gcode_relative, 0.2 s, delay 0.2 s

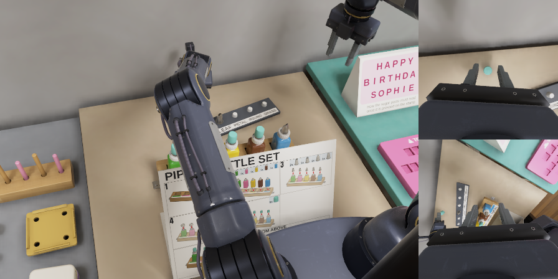R 530 -232 322, 0 0 -100, -86 -51 0, 47. L 753 106 63, 49 -8 -87, -17 -99 0, 43. Base. Camera -137 352 951, 59 -21 -78, -28 -96 5

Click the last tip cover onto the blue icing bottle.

G4 P0
